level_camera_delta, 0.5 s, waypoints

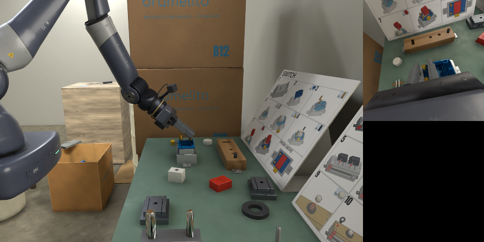R 25 253 838, 77 63 -2, 2 -5 -100, 22. Base. Camera 329, 0 25 97, 100 1 0

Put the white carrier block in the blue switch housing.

R498475496500501500528 B500500500
